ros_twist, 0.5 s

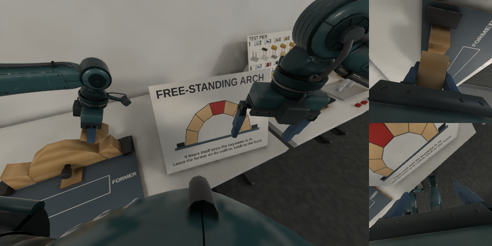R 327 -154 209, 0 0 -100, 0 -100 0, 110. L 362 337 115, -19 41 -89, -90 -43 -1, 50. Base. Camera 110 8 453, 69 7 -72, 9 -100 0

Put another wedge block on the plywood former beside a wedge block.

right_twist: {linear: {x: 0.000, y: 0.000, z: 0.000}, angular: {x: 0.00, y: 0.00, z: 0.00}}
right_gripper: {position: 0.110}
left_twist: {linear: {x: -0.013, y: -0.005, z: -0.007}, angular: {x: 0.08, y: 0.03, z: 0.09}}
left_gripper: {position: 0.040}
cmd_vel: {linear: {x: 0.000, y: 0.000}, angular: {z: 0.000}}
